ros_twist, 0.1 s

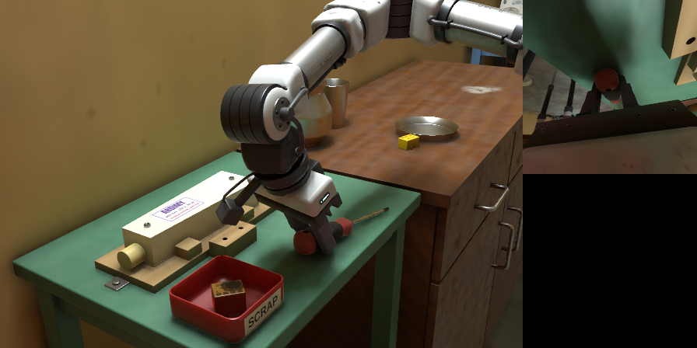R 578 182 799, -9 -44 -89, 98 -21 0, 31. Base. Camera 243 770 1179, 54 -75 -39, -82 -57 -3

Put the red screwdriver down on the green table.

twist: {linear: {x: 0.002, y: -0.001, z: 0.004}, angular: {x: -0.01, y: 0.03, z: 0.01}}
gripper: {position: 0.048}
cmd_vel: {linear: {x: 0.000, y: 0.000}, angular: {z: 0.00}}
